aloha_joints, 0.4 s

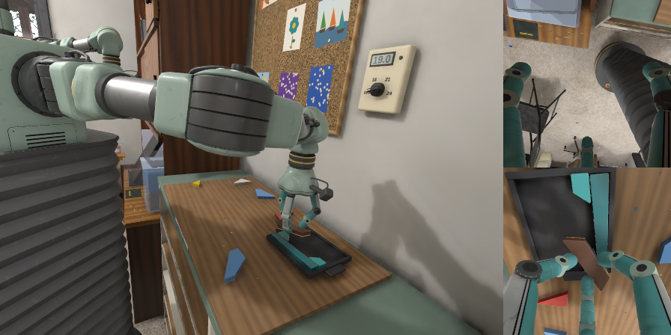R joints 96 102 -103 100 -123 100 35, 271 -621 79, 0 0 -100, -37 93 0, 30, tips 0 -23 147, 21 11 147, -19 12 147. L joints 109 41 -83 113 -114 128 -60, 417 175 296, 0 0 -100, 0 -100 0, 142, tips 0 82 147, 71 -41 147, -71 -41 147. Torso joints 399. Base. Camera -256 -720 374, 88 37 -29, 41 -91 8
[1.905, 0.707, -1.442, 1.971, -1.990, 2.229, -1.045, 1.00, 0.000, 0.082, 0.147, 0.071, -0.041, 0.147, -0.071, -0.041, 0.147, 1.674, 1.780, -1.796, 1.738, -2.150, 1.745, 0.618, 0.21, 0.000, -0.023, 0.147, 0.021, 0.011, 0.147, -0.019, 0.012, 0.147, 0.399, 0.000, 0.000, 0.000]

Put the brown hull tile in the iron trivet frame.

[1.905, 0.708, -1.443, 1.971, -1.991, 2.229, -1.046, 1.00, 0.000, 0.082, 0.147, 0.071, -0.041, 0.147, -0.071, -0.041, 0.147, 1.687, 1.795, -1.842, 1.623, -2.129, 1.699, 0.927, 0.10, 0.000, -0.020, 0.146, 0.014, 0.008, 0.144, -0.014, 0.011, 0.146, 0.399, 0.000, 0.000, 0.001]
